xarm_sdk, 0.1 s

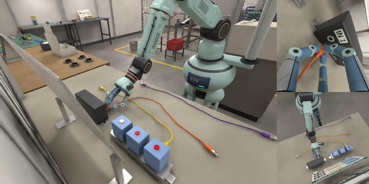R 653 -167 34, 83 -7 -55, 20 -89 42, 13, tips 0 -15 146, 10 6 144, -14 9 146. Base. Camera 914 287 432, -59 -59 -55, -69 72 -4
arm.set_servo_cartesian([652.7, -167.1, 34.1, 142.7, -46.2, 41.7])
arm.set_gripper_position(75)
arm.move_thumb(0.0, -15.0, 145.7)
arm.move_index(10.2, 6.0, 144.2)
arm.move_middle(-13.5, 8.8, 146.1)
base.move(0.0, 0.0, 0.0)

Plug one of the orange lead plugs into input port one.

arm.set_servo_cartesian([652.7, -167.1, 43.2, 142.8, -46.2, 41.7])
arm.set_gripper_position(55)
arm.move_thumb(0.0, -12.1, 144.6)
arm.move_index(10.9, 6.2, 144.4)
arm.move_middle(-11.6, 5.2, 144.6)
